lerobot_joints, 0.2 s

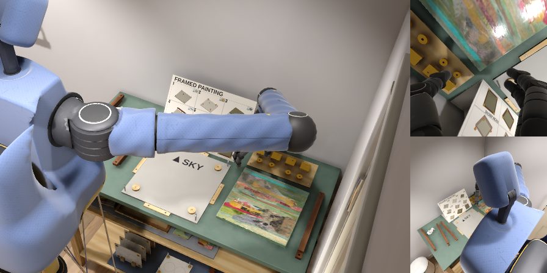R joints 88 63 -115 94 -58 0 -16, 723 -525 110, 6 9 -99, -73 68 2, 119, tips 0 -72 177, 15 70 178, -15 70 178. Torso joints 934. Base. Camera -647 -852 1571, 66 27 -70, 42 -91 5
{"j1.pos": 87.8, "j2.pos": 62.9, "j3.pos": -114.7, "j4.pos": 93.8, "j5.pos": -58.1, "j6.pos": -0.5, "j7.pos": -16.4, "grip.pos": 78, "thumb_x.pos": 0.0, "thumb_y.pos": -71.9, "thumb_z.pos": 177.2, "index_x.pos": 15.2, "index_y.pos": 69.9, "index_z.pos": 178.3, "middle_x.pos": -15.2, "middle_y.pos": 69.7, "middle_z.pos": 178.1, "t1.pos": 934.4, "forward.pos": 0.0, "left.pos": 0.0, "turn_left.pos": 0.0}

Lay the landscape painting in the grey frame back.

{"j1.pos": 87.0, "j2.pos": 64.2, "j3.pos": -113.5, "j4.pos": 93.1, "j5.pos": -57.2, "j6.pos": -1.1, "j7.pos": -11.4, "grip.pos": 79, "thumb_x.pos": 0.0, "thumb_y.pos": -71.9, "thumb_z.pos": 177.1, "index_x.pos": 15.2, "index_y.pos": 70.5, "index_z.pos": 178.3, "middle_x.pos": -15.2, "middle_y.pos": 70.2, "middle_z.pos": 178.1, "t1.pos": 934.4, "forward.pos": 0.0, "left.pos": 0.0, "turn_left.pos": 0.0}
